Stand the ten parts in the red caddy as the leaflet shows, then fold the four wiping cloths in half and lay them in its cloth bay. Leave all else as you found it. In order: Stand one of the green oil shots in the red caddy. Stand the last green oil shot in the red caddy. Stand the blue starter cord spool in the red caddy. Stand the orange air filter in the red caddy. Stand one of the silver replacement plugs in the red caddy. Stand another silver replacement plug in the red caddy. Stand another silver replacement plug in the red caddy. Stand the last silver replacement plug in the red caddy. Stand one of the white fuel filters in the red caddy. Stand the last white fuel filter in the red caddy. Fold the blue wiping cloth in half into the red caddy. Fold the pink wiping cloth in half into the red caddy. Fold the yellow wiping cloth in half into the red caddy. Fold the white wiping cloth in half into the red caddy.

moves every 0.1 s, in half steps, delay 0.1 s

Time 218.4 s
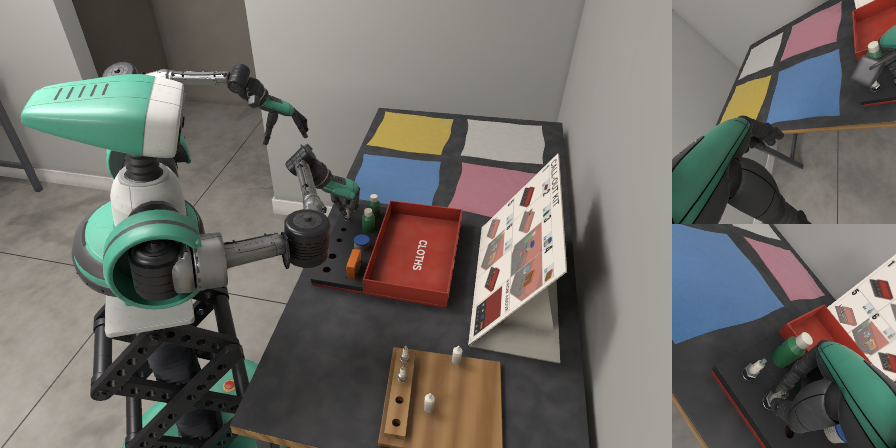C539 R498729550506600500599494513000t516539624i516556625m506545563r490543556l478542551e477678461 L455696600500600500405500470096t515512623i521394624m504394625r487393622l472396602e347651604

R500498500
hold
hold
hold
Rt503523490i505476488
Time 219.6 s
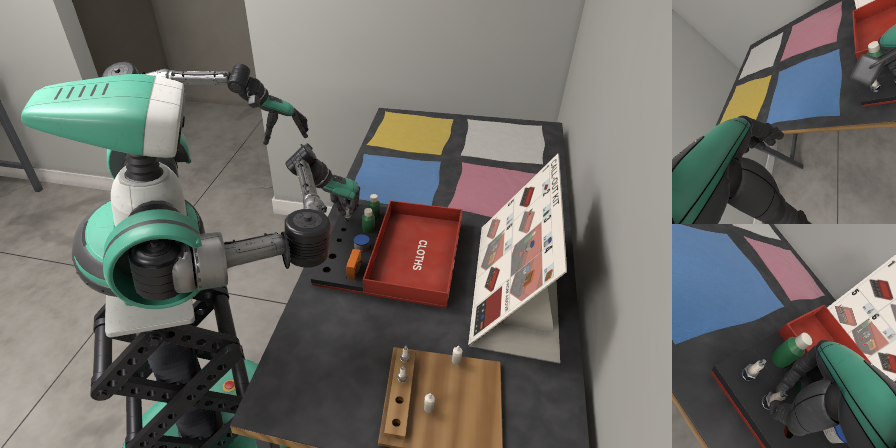C539 R498729550506600500599494513003t515534624i516560626m506545563r490543556l478542551e477678461 L455696600500600500405500470096t515512623i521394624m504394625r487393622l472396602e347651604

Rt500492500m500499507r500498506l501498505
Rm500499504r500499504l501499503
Rm500499507l501499506
Rm500500505r500498503
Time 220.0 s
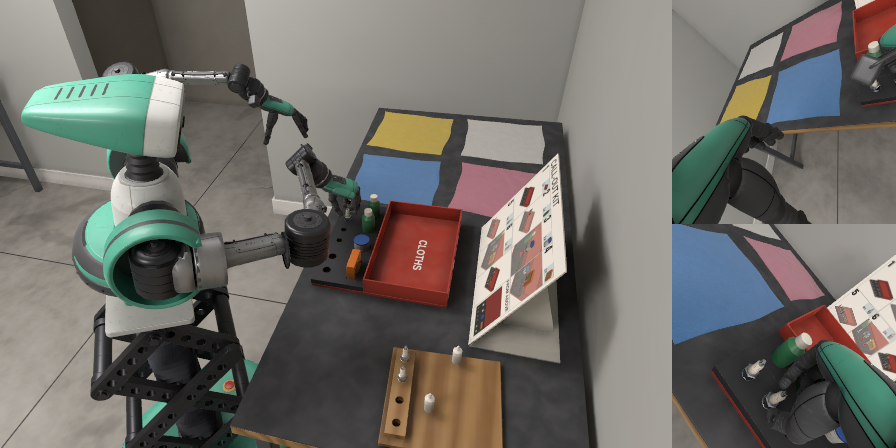C539 R498729550506600500599494513014t515526624i515568626m507544569r490541561l479540555e477678461 L455696600500600500405500470096t515512623i521394624m504394625r487393622l472396602e347651604

Rm500500505r500498503l500499504
Rr500499503l500500502
Rr500500502
hold
Rr500501501
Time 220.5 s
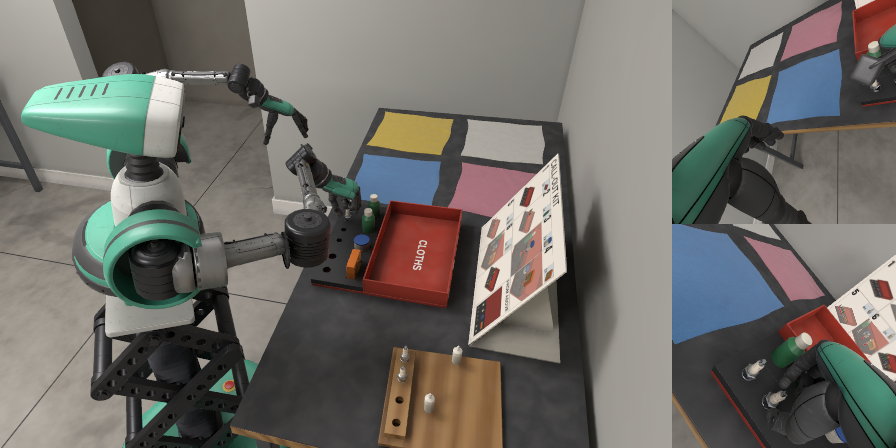C539 R498729550506600500599494513015t515526624i515568626m507543574r490540565l478539560e477678461 L455696600500600500405500470096t515512623i521394624m504394625r487393622l472396602e347651604

Rr500501501
R500492500
R498480499
R498462499
R501444498
R501428491
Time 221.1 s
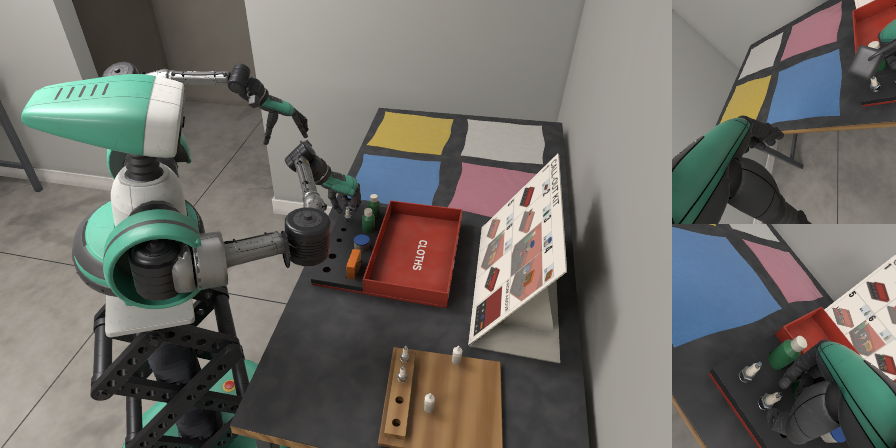C539 R498724550506600500599494513015t515526624i515568626m507543574r490540566l479539560e478675461 L455696600500600500405500470096t515512623i521394624m504394625r487393622l472396602e347651604

R502422477e510462478
R505444445500500503500e519472448
R509476414e525490415
R512494399
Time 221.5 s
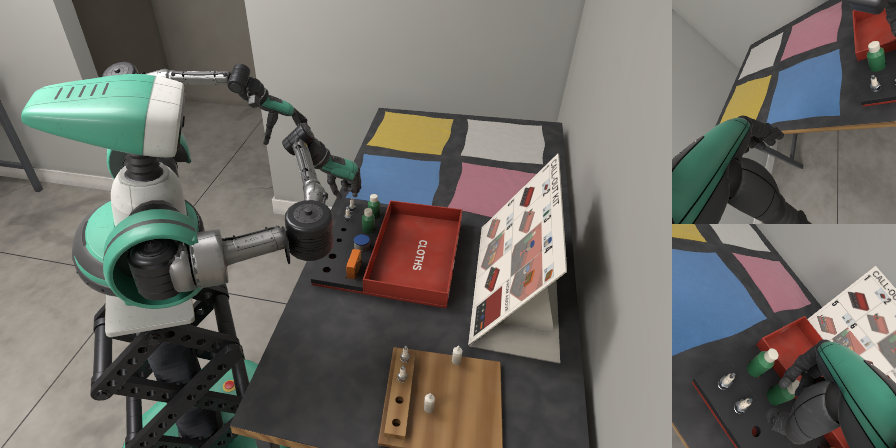C539 R498711542505600500599495512015t515526624i515568626m507543574r490540566l479539560e481670451 L455696600500600499405500470096t515512623i521394624m504394625r487393622l472396602e347651604

R512498396500498503500
R512500396
R510500395498500503500e500502395
R510500395498500503500e492498397
